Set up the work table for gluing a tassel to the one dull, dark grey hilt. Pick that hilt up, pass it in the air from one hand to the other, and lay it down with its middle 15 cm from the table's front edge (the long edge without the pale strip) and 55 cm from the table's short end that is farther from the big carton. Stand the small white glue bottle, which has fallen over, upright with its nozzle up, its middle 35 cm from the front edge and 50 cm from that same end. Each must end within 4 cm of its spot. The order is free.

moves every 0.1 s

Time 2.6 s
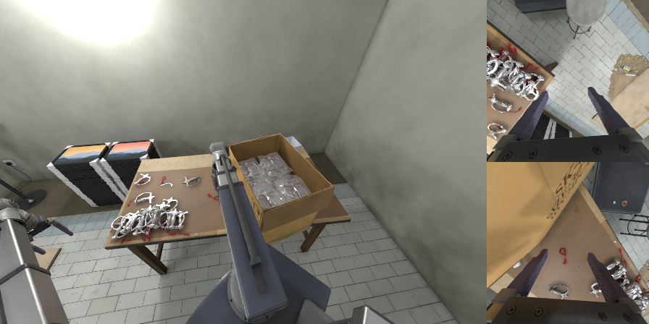C543 R470681397500600500439500421080e477618373 L306681322500600500439500421080e326618306

R500499499500500500474 L500499499500500500460
R497499502500498499500 L499499503502498500460
R493499507501495497500 L498499510504496499460
R485498516501490493500 L494498522509492498500
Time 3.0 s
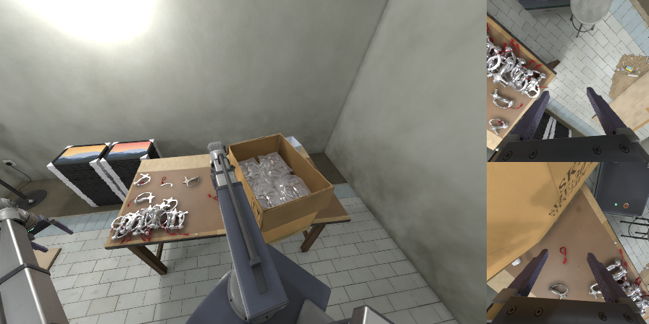C542 R470680402503600501444502417074e477617378 L308680326501600504443504418071e328617308

R477497525502484489500 L491496534514487497460
R468495534502479485500 L487493545519482495466
R460492539503475482500 L484488554522479493500
R456489541502473480500 L482483557524477492500
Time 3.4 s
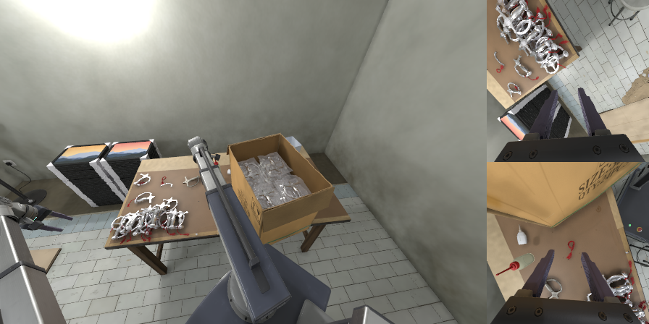C543 R454679414524597508474514405054e454618385 L300678344504595531467531411036e318618309

R454485541502473479500 L480478558524477491500
R455482540501475478500 L480475554523478490500
R455478539501476477500 L479472553523478489500
R455475538501478477500 L479470549522479489500
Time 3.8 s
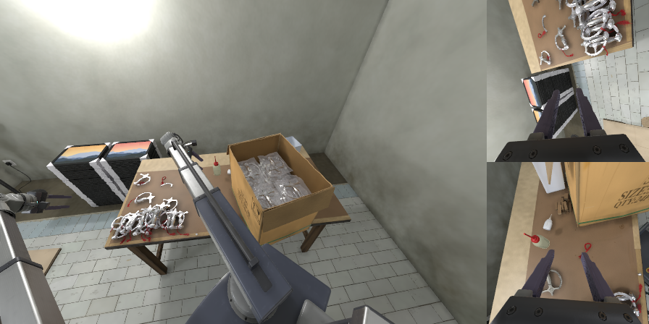C543 R435671431549585521514517402054e423618396 L291668367503579561502561421032e311618313

R455472537501480477500 L478469547521480488500
R455470535501483477500 L478469543520481488500
R455468534501485478500 L478468540519483488500
R457469531501487479500 L479470535517485489500
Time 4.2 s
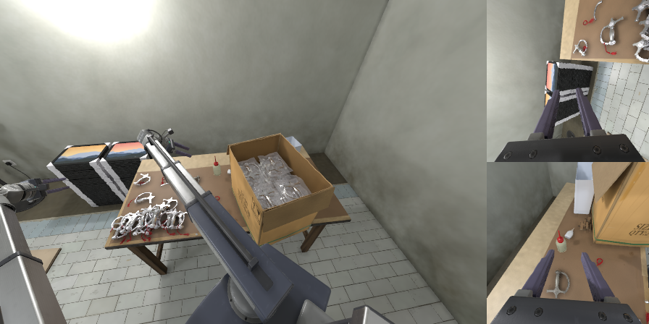C543 R416660446566566536541508409054e395618404 L282656385497560580532576444032e305618319

R461471527501489482500 L481472529515487490500
R471476519501493486500 L486478520512490492500
R481483512501496491500 L492484512508493494500
R490489506501497495500 L496490506505496497500
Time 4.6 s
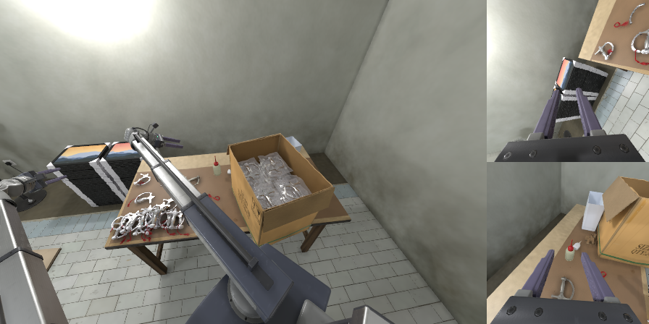C543 R405652454573553543550500413054e378618409 L277649393492549587547579460032e302618323

hold
hold
L501498499
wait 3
L501498499
R501498499 L502498499
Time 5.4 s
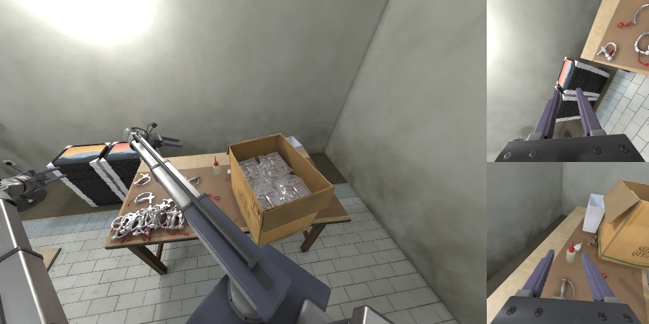C543 R405651454573552544551500414054e376618409 L277649394491548587547579461032e302618323

hold
hold
R501498499
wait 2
R501500499 L500500499
R501504499e500506500 L500504499e500506500
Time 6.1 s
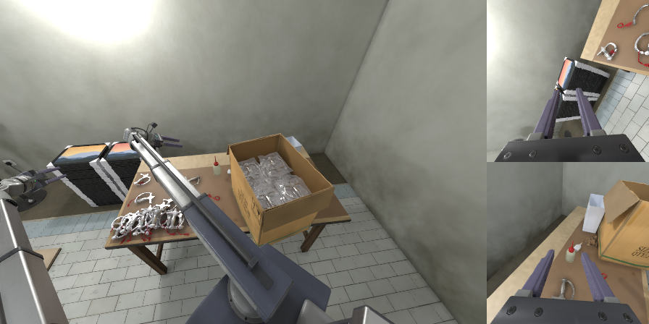C543 R405651454573552544551500414054e377618408 L277649394491548587547579461032e302618323

R501509499e499511500 L501509499e500511500
R500513499e499515501 L501513499e501515500
R501517499e499519501 L501517499e501519500
R501521499e500521501 L501521499e500521500
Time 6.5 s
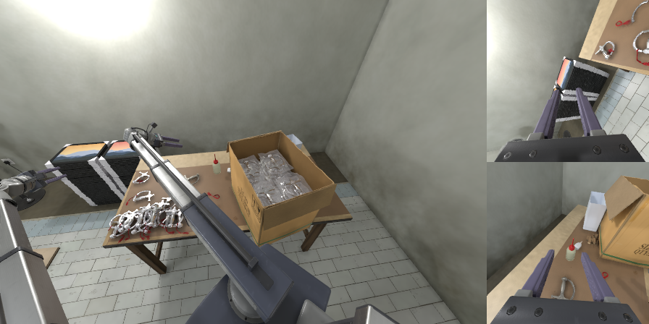C543 R408649453573552544551500414054e380616407 L281646392491548587548579462032e307616322

R501525499e501523501 L501525499e500523501
R501528499e501524502 L501528499e500524502
R501527499e501523501 L501527499e500523502
R501525500e500523501 L501525499e500523501
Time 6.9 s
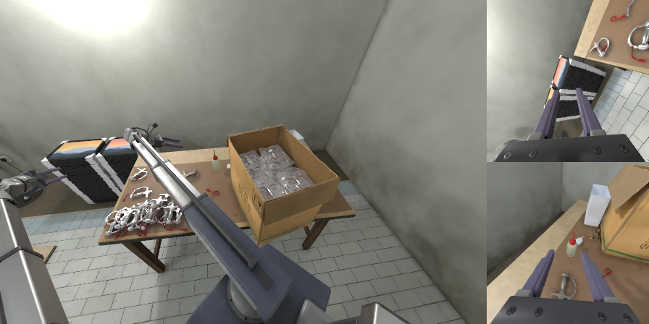C543 R403652452572554544552500415054e375618407 L275650391490549586548578461032e302618321

R500523499e499523501 L501523499e500523500
R500524499e500523501 L500524499e500523501
R500524499e500523501 L500524499e500523501
R501524500e500523501 L500524499e500523501
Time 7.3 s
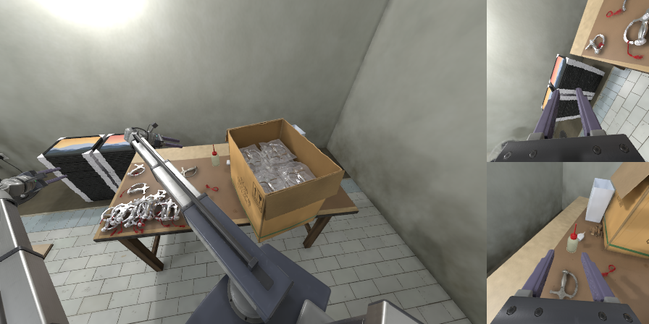C543 R408654457572554544553500415054e381620411 L281651394489549586548578461032e308620325

R501524499e500523501 L501524499e500523501
R501524499e500523501 L501524499e500523501
R500524499e500523501 L501524499e500523501
R500524499e500523501 L501524500e500523501
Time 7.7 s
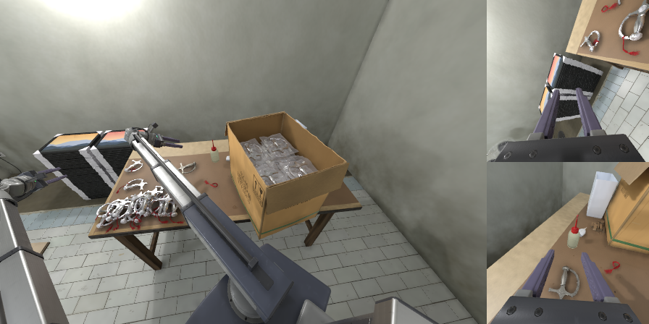C542 R405654459573554542550500414054e377620415 L276652400492549587547578460032e301620330

R500524499e500523501 L500524500e500523501
R501524499e500523501 L500524499e500523501
R501524500e500523501 L500524499e500523500
R501523500e500523501 L501523499e500523500
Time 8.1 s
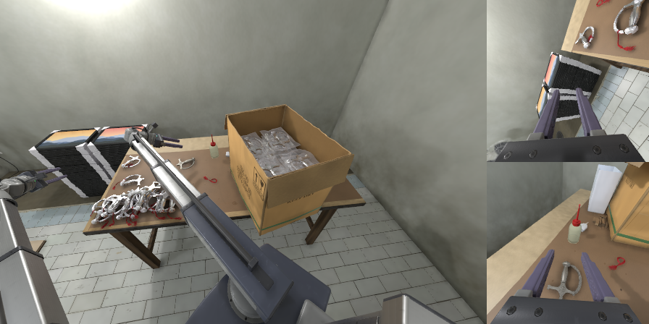C542 R409654455572554544552500415054e381620409 L281652393490549586548578461032e308620324

R500524499e500523501 L501524499e500523501
R500523499e500523500 L501523499e500523500
R500524499e500523500 L501524499e500523501
R501524499e500523501 L500524500e500523501
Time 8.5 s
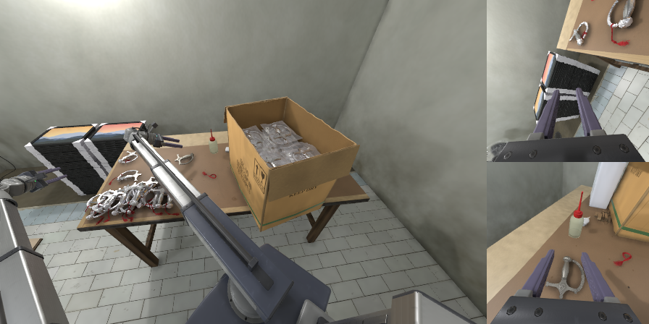C543 R410654455573553543551500414054e382620410 L282651394491549587548578460032e308620325

R501525499e501523501 L500525500e500523501
R501524500e500523501 L501524499e500523501
R500524500e500523501 L501524499e500523500
R500522499e499523500 L500522499e500523500
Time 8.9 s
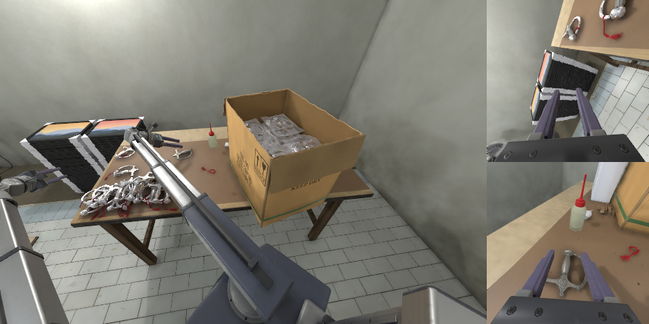C543 R407652453572554544552500415054e380619408 L280650391490549586548578461032e306619322

R500520499e499523499 L500520499e500523499
R501516499e498521499 L500516499e500521498
R501511499e499515500 L501511500e500515499
R501505499e499508500 L501505500e500508500
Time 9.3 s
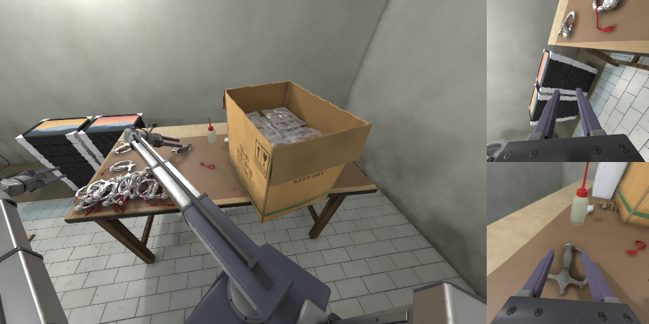C542 R407649455573552544552500415054e379616410 L279646394490548587548579462032e305616324

hold
hold
hold
R501499500
R503501501499500501500
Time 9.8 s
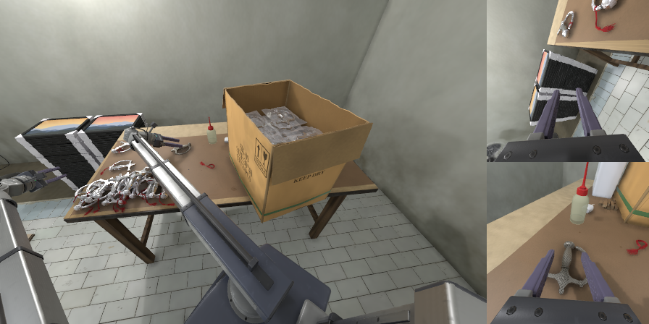C542 R407649456573552544552500415054e379615410 L279646394490548587548579462032e305615324

R504503501499500502500
R504504501499500503500
R504503501499500502500
R504503501499500502500
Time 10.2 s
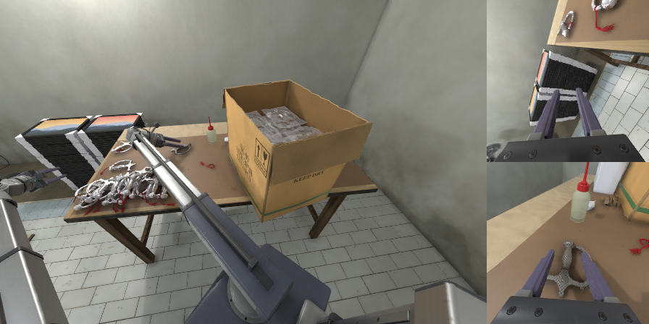C542 R408650456571555543552500415054e381615411 L279646394490548587548579462032e305615324

R504504501498500502500
R503504501498500503500
R503503501
R504503501499500503500
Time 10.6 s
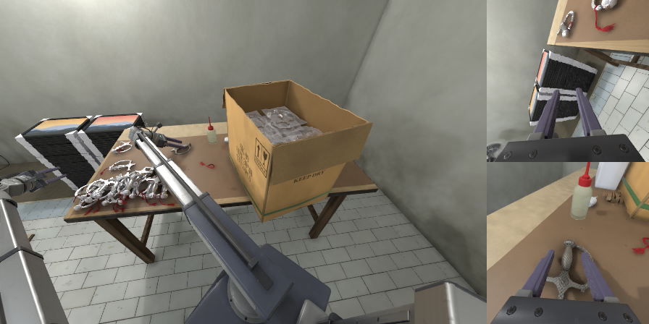C542 R409652457569558542552500415054e383615412 L279646394490548587548579462032e305615324

R504504501499500503500
R504504501498500503500
R503504501498500503500
R502504500498500503500
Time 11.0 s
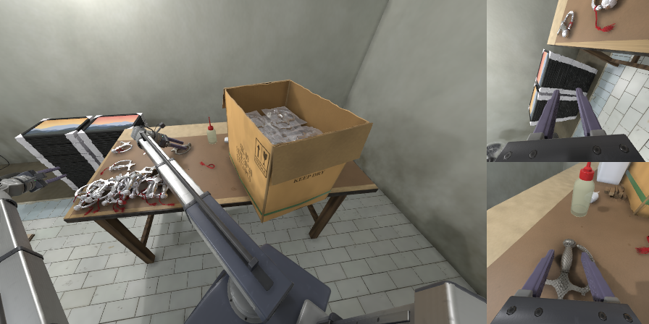C542 R411655458567562540552500415054e386615414 L279646394490548587548579462032e305615324

R502504500498500503500
R502505500498500504500
R502505500498500504500
R501505499498500504500
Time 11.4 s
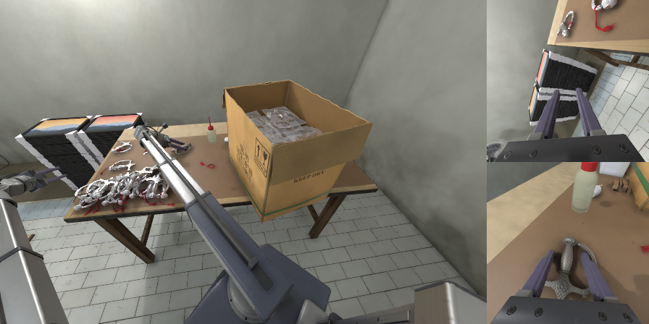C542 R411657458564566539552500415054e388615415 L279646394490548587548579462032e305615324

R500498499500500500500
hold
hold
hold
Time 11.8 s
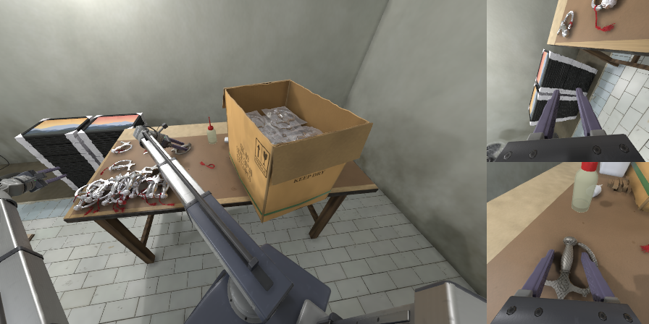C542 R411657458564566539552500415054e388615415 L279646394490548587548579462032e305615324

hold
R501498500
R501498500500500500460
R501498500500500500460
R501498499500500500460
hold
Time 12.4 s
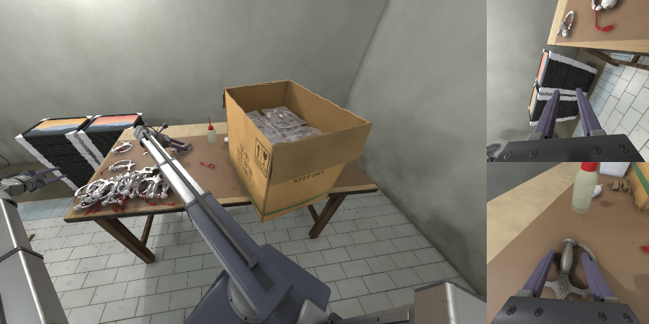C542 R411657458564566539552500415051e388615415 L279646394490548587548579462032e305615324

hold
R500498499500500500460
R500498499500500500463
hold
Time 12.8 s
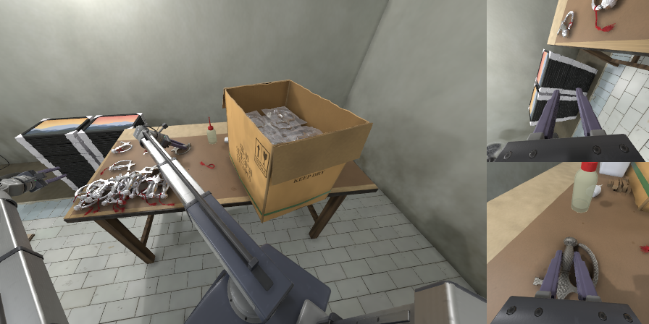C542 R411657458564566539552499415022e388615415 L279646394490548587548579462032e305615324

hold
hold
hold
R500496500501500499500
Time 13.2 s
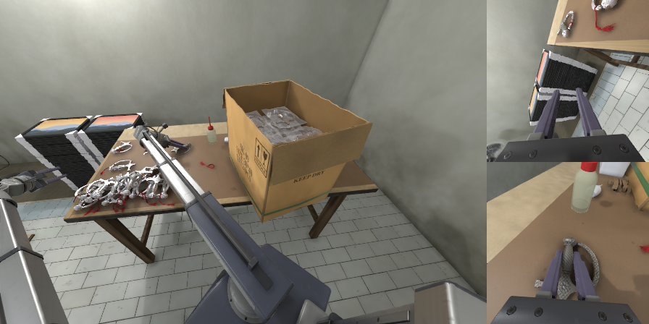C542 R411657458565566539552499415021e388615415 L279646394490548587548579462032e305615324

R500492500502500497500
R501486499504498494500 L502494502502500499500
R502482498505495492500 L504489506505500497500
R504482499505490492500 L509482514509500493500
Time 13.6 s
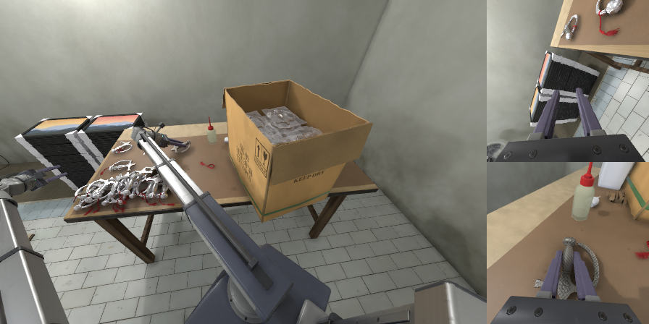C542 R412652458568558545556499417021e386615412 L280644396492544589550579465032e306615324

R507485500503485493500 L516475522512500490500
R510490501502481495500 L526471529514502488500
R511494501500478497500 L535469531514504487500
R511496500499478498500 L543472532512507486500
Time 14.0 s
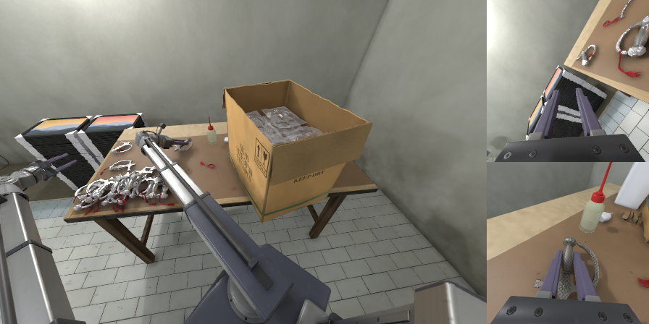C542 R415649458556553564577496436021e395615401 L292633408502527596563574478032e309615331

R510497499499480498500 L548477531509509487500
R508498499500482499500 L551482529507510489500
R508498498500483499500 L555485527505511490500
R508497497500484498500 L557488525503512490500
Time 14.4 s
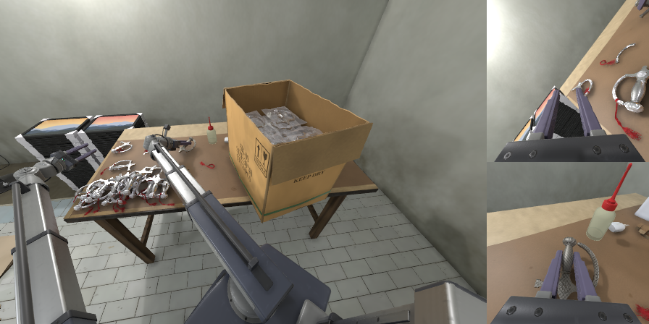C542 R419649458539553576590494457021e409615393 L313627420519517597571565474032e318615341

R509496497500485498500 L557491522501513491500
R509496497501485498500 L558494520500513492500
R510496496501486498500 L558495518499513493500
R510495495501487498500 L560497516498513493500
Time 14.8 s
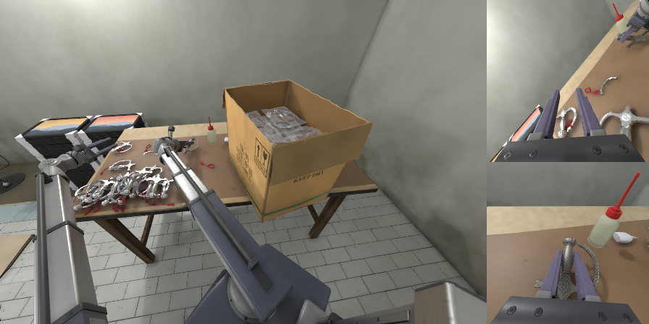C542 R422648457524551583597491477021e421615386 L337625429538515591572557460032e328615351

R510495494502487498500 L561500514497514494500
R510494494502487498500 L560502511496514495500
R511493494502488498500 L560504509495514496500
R511493494503490498500 L560506506494513497500
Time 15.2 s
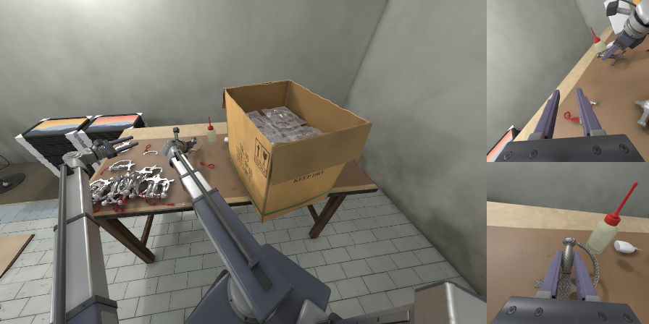C542 R426646455511548587599489494021e433615381 L362627433556517581566549443032e340615361

R511492493503490498500 L561507503494513498500
R512492493503491498500 L561508500494513500500
R511492492503491498500 L560510499494513501500
R510491492504492498500 L559511496493513502500
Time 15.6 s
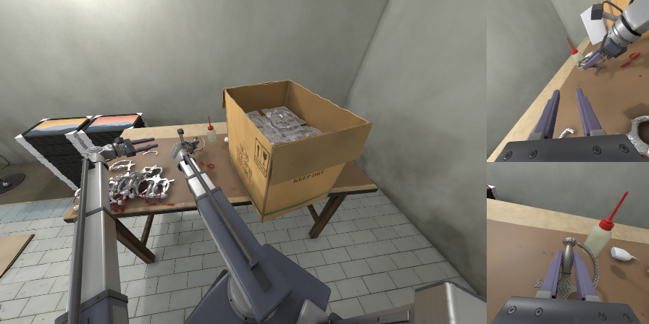C542 R431643452500544590599486507021e443615376 L387631434570524567555543428032e355615369

R511491493504493498500 L559512494493513502500
R511491493504493498500 L559513491494513504500
R510491492504493498500 L557513489494513504500
R509491493504494498500 L552512488495513504500
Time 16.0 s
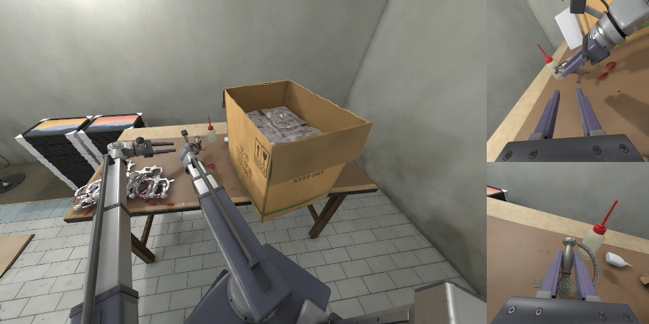C542 R435640449492539592597482516021e452615371 L411637430579533551538538416032e371615375

R507492494503496498500 L544511488495511504500
R505494495502497499500 L532508490497508504500
R503495496502498500500 L520505493498505502500
R502497498 L510502496
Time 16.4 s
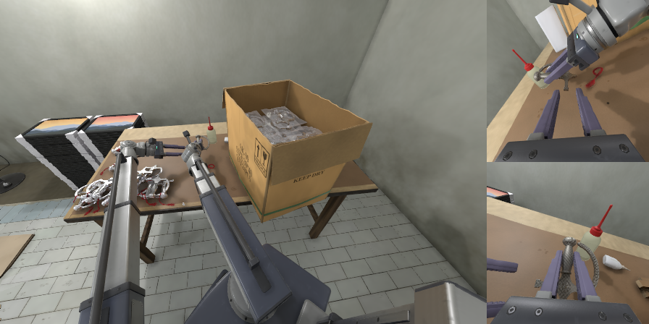C542 R437639448489536592596481519021e456615368 L423640427583539541528536411032e381615378

hold
L499499499500500500500
hold
hold
L500498499
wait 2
L499498499
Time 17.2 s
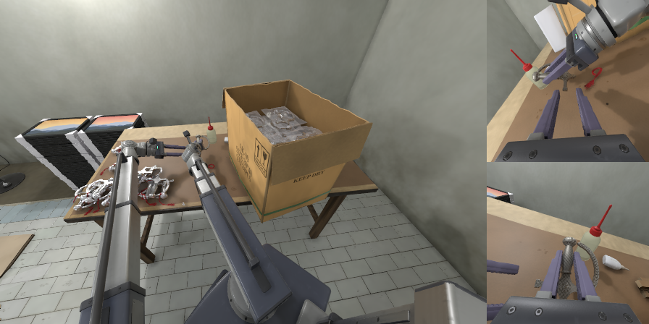C542 R437639448489537592596481519021e456615368 L424640427583539541527535411032e382615378

R500498499
hold
hold
L502499500
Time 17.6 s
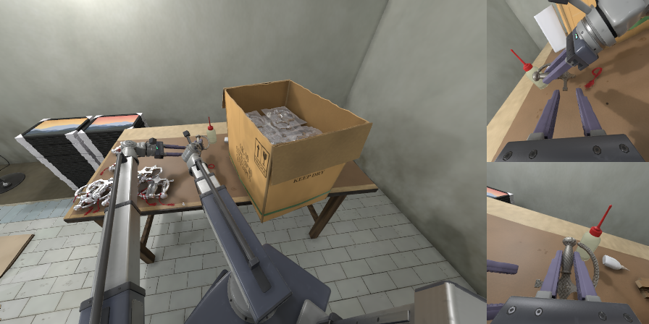C542 R437639448489536593596481519021e456615368 L423640427583539541527535411032e382615378

L504501502500500501500
L508503505500501502500
L512504507499501502500
L515505508499501503500
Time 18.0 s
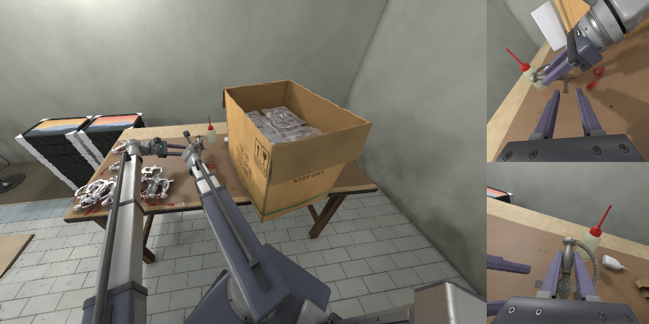C542 R437639448489536593596481519021e456615368 L426641429582541540526535410032e385615381

L517506509499501504500
L516506509499501504500
L513505508499501503500
L510503505499501502500
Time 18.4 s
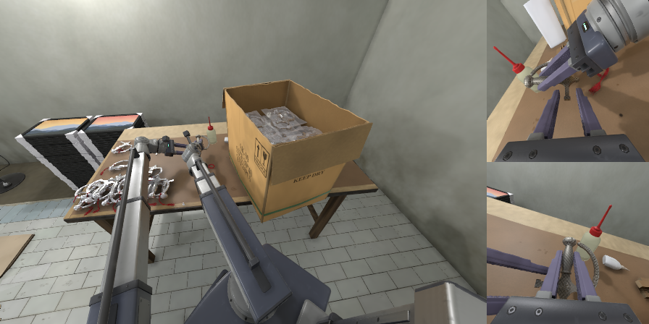C542 R437639448489536593596481519021e456615368 L433645433580546538522535409032e391615385

L506501503
L502500501
hold
hold
L500498498500500500468
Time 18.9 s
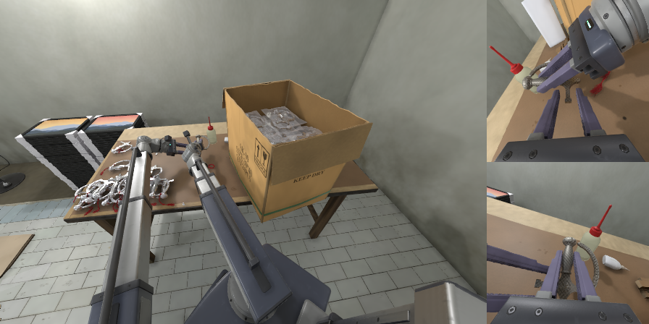C542 R437639448489536593596481519021e456615368 L434645434580547537522535409032e393615387

hold
hold
hold
hold
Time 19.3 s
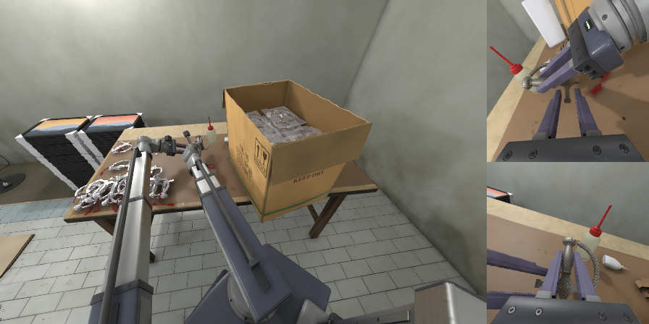C542 R437639448489536593596481519021e456615368 L434645434580547537522534409021e393615387

hold
L500499499
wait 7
R500499499500500500514
hold
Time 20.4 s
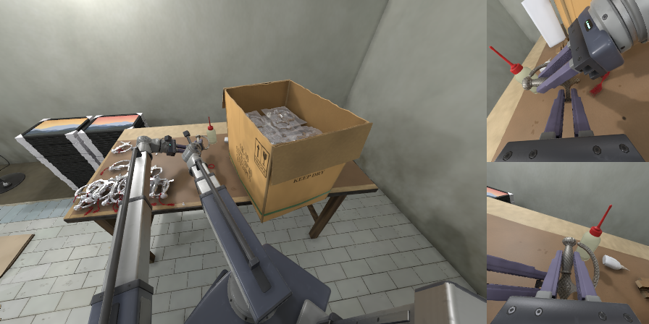C542 R437639448489537592596481519021e456615368 L434645434580547537522535409012e393615387

hold
R500498499
hold
hold
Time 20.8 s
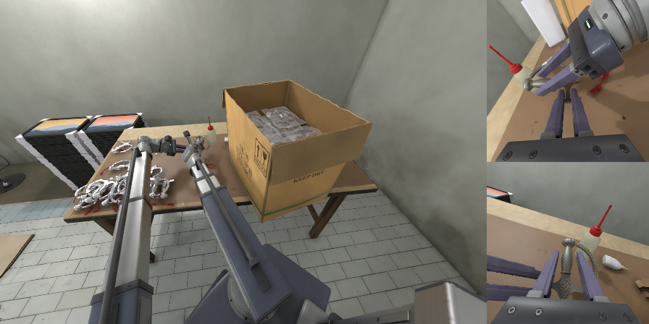C542 R437639448489537592596481519035e456615368 L434645434580547537522534409012e393615387

R500497497501500500518
R500496494
R501494489502500500500
R502491482504500500500
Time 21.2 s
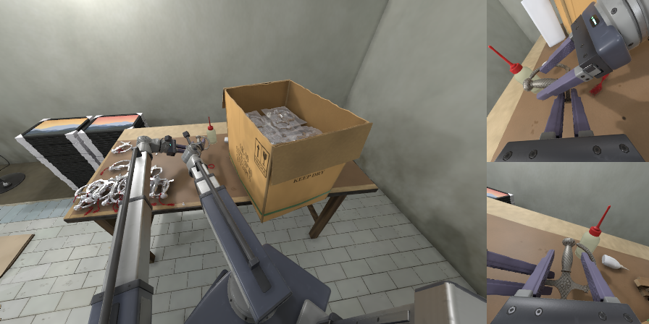C542 R437638446489535593596481519053e457615366 L434645434580547537522534409012e393615387

R503489477505500500500
R502489476504500501500
R502491479504500501500
R502493485
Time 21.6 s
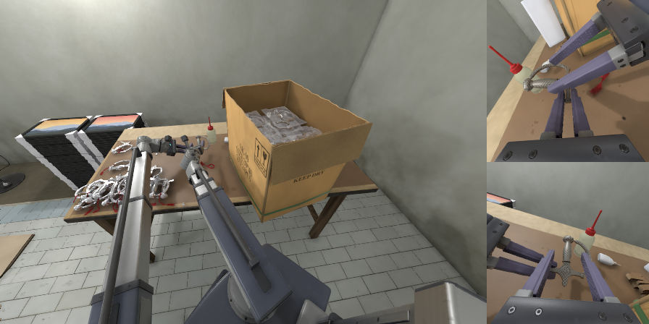C542 R438634437489530595596480517053e459615356 L434645434580547537522534409012e393615387

R501496492
hold
hold
R500498499
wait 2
R502498501500501501500 L499500499500497501500
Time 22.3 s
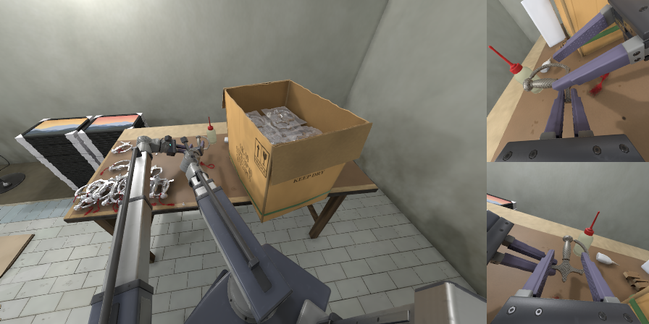C542 R439634435489529595596480517053e459615354 L434645434580547537522534409012e393615387

R506497503500502502500 L498502498499494501500
R512497506501503503500 L498505496497488502500
R516497509501504505500 L499507494495482502500
R519497511500505507500 L502507487493478501500
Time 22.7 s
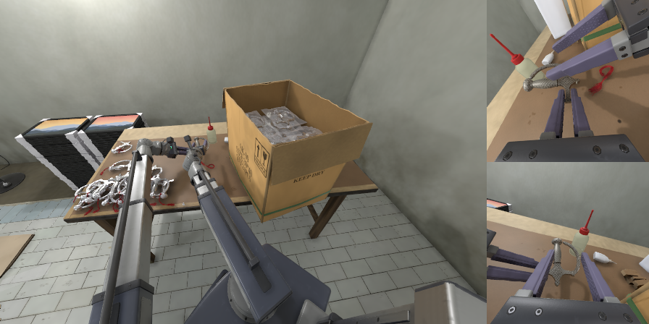C542 R443633438491528596598485513053e461615356 L434648433572551547535531412012e397615380

R519497513500506507500 L505506481493476499500
R517498513500505507500 L509503474493477497500
R514499512500504507500 L513502468494480496500
R512499511500504506500 L514500463495483496500
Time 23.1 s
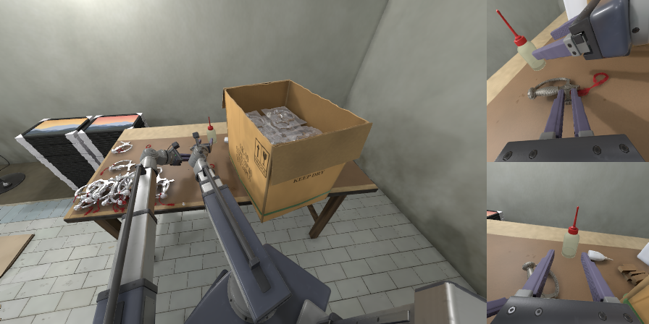C542 R450633443495527596600495506053e465615361 L437650423556555562563521425013e410615360

R509498511500503505500 L516500459496486495500
R508498511500502504500 L515499456496487495500
R508498510500502504500 L514499455497489495500
R507498509500502504500 L512498452497490496500
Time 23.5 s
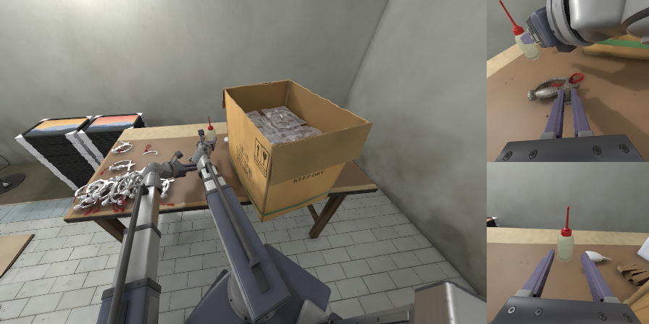C542 R454633448497527596600502503053e466615365 L443650405547555569577512438012e421615338

R506497509501502504500 L511499451497491495500
R506497509501502503500 L509500452496491495500
R506497508501501503500 L507502457496492496500
R504497506 L505506466495495498500
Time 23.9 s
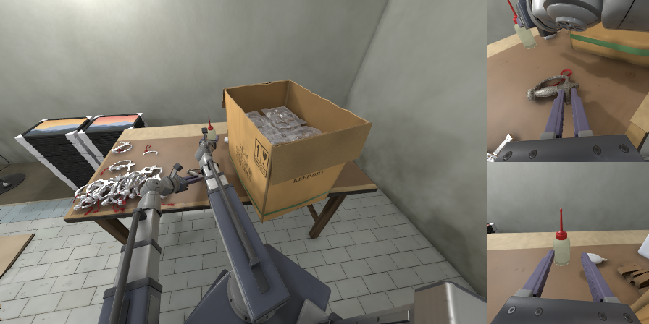C542 R456632452498526596600507500053e468615369 L447651386541556572585504448012e428615317

R503497504501500501500 L503509476493496500500
L501512489493498502500
L501513496493499503500
L500510500494500503500
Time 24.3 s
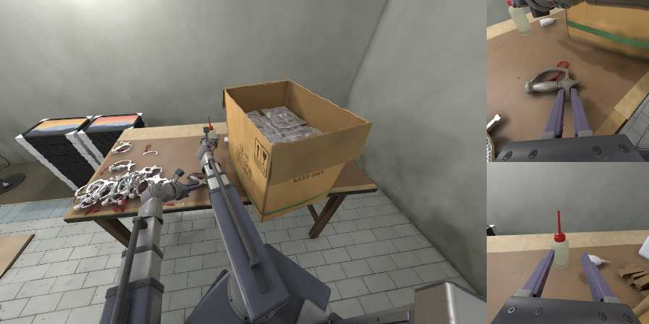C543 R458637453498526597600508500053e469620369 L448660379537563568587501451012e431620312

L500506500496500502500
L500503500
hold
hold
hold
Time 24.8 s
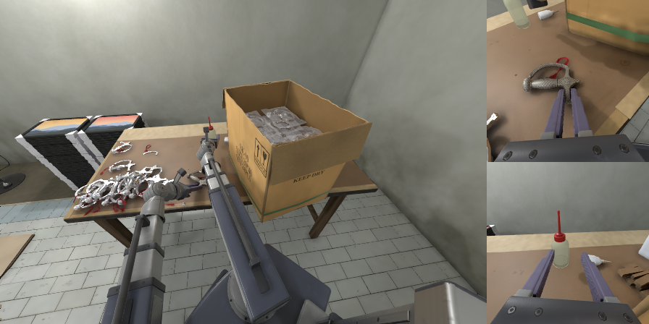C543 R458637453498526597600508500053e469620369 L448662379536566566587501451012e432620314

hold
R498499500
hold
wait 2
L500500500499501500510
